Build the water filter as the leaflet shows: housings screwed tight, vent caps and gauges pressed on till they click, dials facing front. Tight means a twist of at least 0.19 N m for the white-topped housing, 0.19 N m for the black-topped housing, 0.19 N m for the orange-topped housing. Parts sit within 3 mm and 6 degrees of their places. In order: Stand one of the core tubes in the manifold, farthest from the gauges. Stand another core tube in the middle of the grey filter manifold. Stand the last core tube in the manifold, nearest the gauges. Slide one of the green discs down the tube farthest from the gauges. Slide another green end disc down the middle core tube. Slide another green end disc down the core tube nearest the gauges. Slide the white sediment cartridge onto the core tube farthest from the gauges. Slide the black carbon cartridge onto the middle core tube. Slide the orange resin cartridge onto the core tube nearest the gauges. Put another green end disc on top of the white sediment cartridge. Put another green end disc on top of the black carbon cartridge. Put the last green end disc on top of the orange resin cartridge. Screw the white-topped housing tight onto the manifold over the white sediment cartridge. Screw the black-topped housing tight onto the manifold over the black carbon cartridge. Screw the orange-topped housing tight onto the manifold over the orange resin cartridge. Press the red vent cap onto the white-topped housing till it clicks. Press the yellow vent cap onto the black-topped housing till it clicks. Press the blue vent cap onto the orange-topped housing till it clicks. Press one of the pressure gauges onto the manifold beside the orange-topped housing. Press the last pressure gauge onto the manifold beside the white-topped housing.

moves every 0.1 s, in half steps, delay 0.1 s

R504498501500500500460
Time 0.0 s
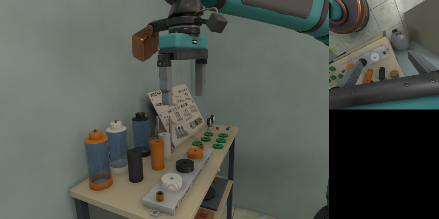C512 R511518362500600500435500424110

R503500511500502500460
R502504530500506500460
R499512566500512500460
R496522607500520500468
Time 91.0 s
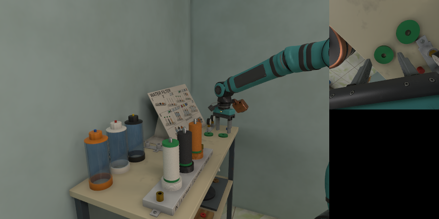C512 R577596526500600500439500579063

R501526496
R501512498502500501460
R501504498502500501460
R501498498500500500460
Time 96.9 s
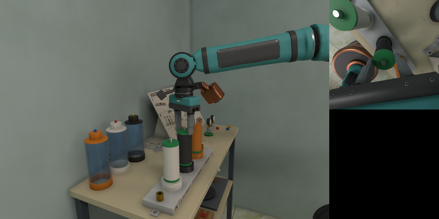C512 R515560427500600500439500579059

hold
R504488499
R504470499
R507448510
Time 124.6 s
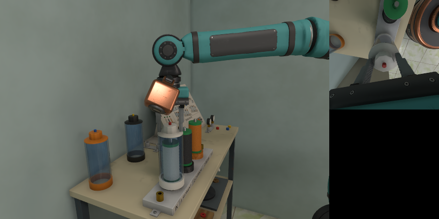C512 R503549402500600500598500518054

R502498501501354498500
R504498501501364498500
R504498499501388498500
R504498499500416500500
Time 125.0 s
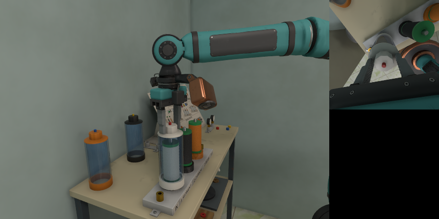C512 R502549402500600500563500578054

R502498499500448500500
R502496501500470500460
R502496501500486500460
R502496501500496500460
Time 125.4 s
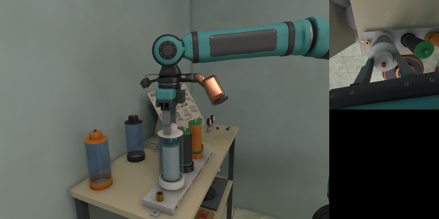C512 R503549401500600500528500596048

R504498501500500500490
R504498501500508500490
R504498501500528500490
R504498501500556500500
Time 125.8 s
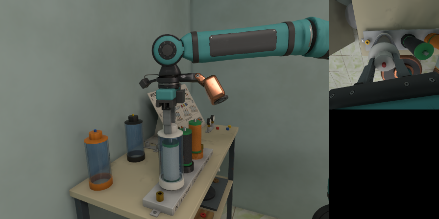C512 R502549401500600500527500596043

R504498501500592500500
R504498501500620500500
R504498501500638500500
R504498501500646500500
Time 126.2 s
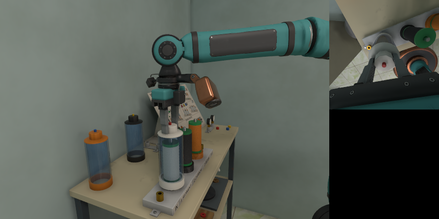C512 R502549401500600500564500576043

R504498501500648500500
R504498501500648500500
R502498501500648500500
R502498501500648500500
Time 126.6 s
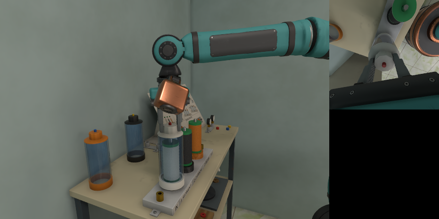C512 R503549401500600500600500505043

R502498501500648500500
R502498501500646500500
R502498501500646500500
R502498501500646500500
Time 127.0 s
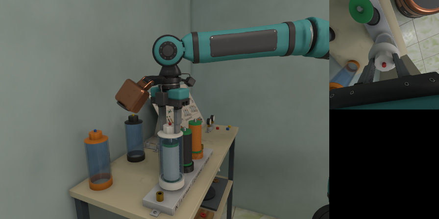C512 R503549401500600500570500429043

R502498501500646500500
R502498501500646500500
R502498501500646500500
R502498501500648500500
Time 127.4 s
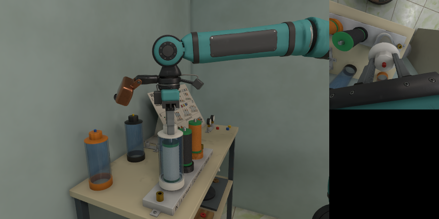C512 R503549401500600500494500400043

R502498501500648500500
R501498502500646500500
R501498502500646500500
R501498502500646500500
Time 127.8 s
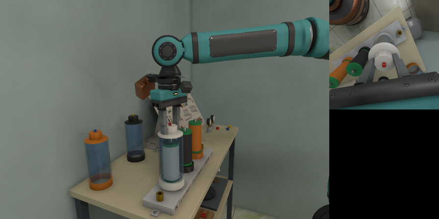C512 R503550401500600500422500437043

R501498502500646500500
R503498503500646500500
R504498501500646500500
R504498501500646500500
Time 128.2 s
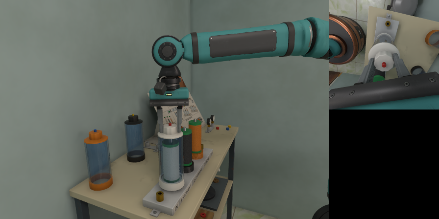C512 R503550401500600500401500515043

R504498501500646500500
R503498503500638500500
R503498503501614498500
R503498503501582498500
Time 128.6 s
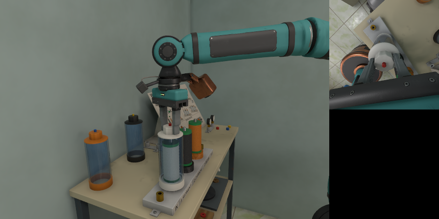C512 R502550401500600500444500583043

R504498501501546498500
R504498501500522500500
hold
hold
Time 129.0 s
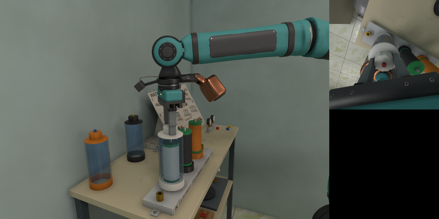C512 R502550401500600500477500597043

hold
R504498501500498500511
hold
hold
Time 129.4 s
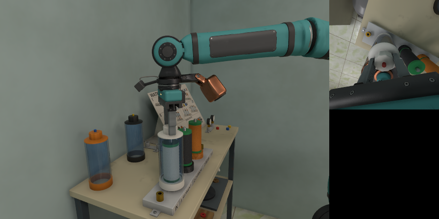C512 R503550401500600500479500598046

R502496501
hold
R502496501500484500500
R502498501500462500500
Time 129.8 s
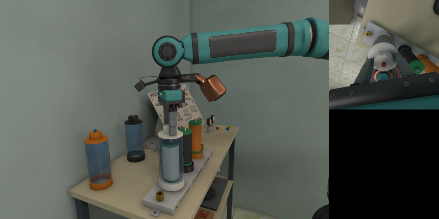C512 R503550402500600500477500597054

R502498501500426500500
R502498501500392500500
R504496499500370500500
R504496499499360502500
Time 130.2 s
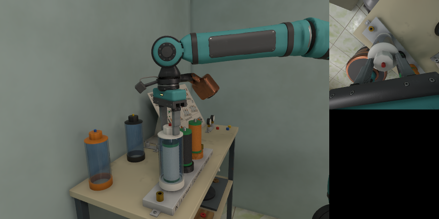C512 R502550402501600500431501573054

R504496499499356502500
R502498501501354502500
R502498501501354502500
R502498501501354502500
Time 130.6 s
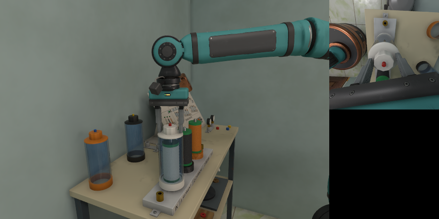C512 R502550402500600500400500509054

R504498501500354500500
R504496501500354500500
R502496501500354500500
R502496499499356502500
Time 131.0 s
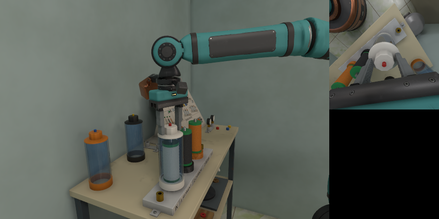C512 R502550402501600500426501433054

R504498499499356502500
R504498499499356502500
R504498501499354502500
R502498501498354499500
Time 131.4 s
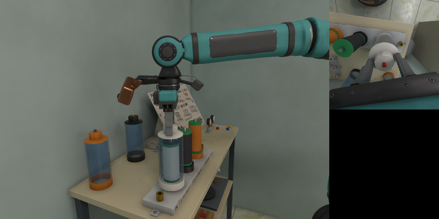C512 R503550401500600501499501400054

R502498501498354499500
R502496501498354499500
R502496501500354500500
R504496501500356500500
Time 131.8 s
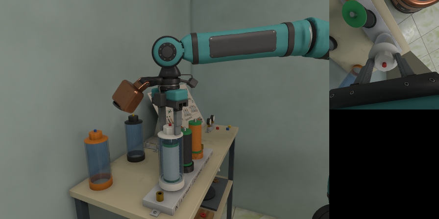C512 R502550401500600500573500432054

R504498501500356500500
R504498501498356499500
R502498501498354499500
R502498501498354499500
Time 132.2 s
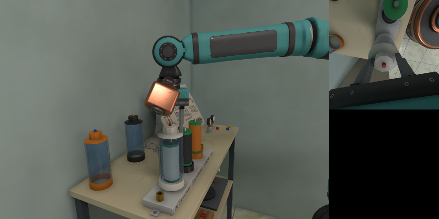C512 R503550402500600500598500518054

R502498501500354500500
R502496501500356500500
R502496499500376500500
R502496499501400498500
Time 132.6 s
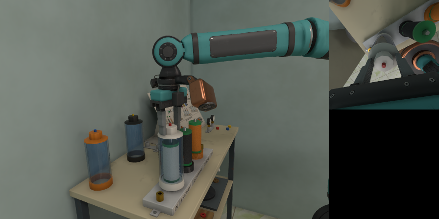C512 R503550402500600500562501578054

R502498499502434499500
R504498501502460501460
R504498501500480500460
R504498501500492500460
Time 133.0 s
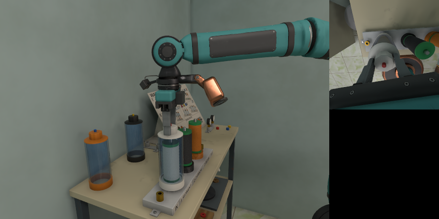C512 R502550401500600500528500596043

R504498501500498500490
R504498501500502500490
R504498501500518500490
R504498501500540500500
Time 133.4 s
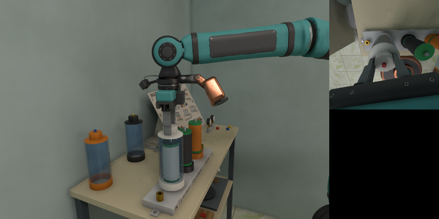C512 R502550401500600500528500596043

R504498501500576500500
R504498501500608500500
R504498501500632500500
R504498501500644500500
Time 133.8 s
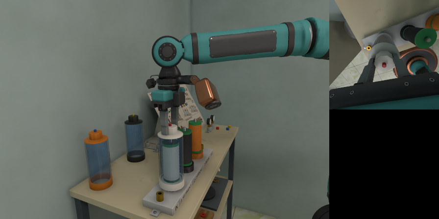C512 R502550401500600500572500570043

R504498501500648500500
R504498501500648500500
R504498501500648500500
R502498501500646500500
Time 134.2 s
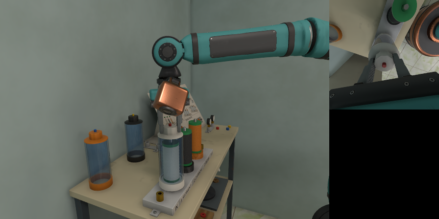C512 R503550402500600500600500504043

R502498501500646500500
R502498501500646500500
R502498501500646500500
R502498501500646500500
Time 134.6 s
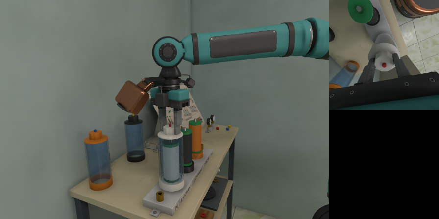C512 R503550401500600500570500429043

R502498501500646500500
R502498501500646500500
R502498501500646500500
R502498501500646500500
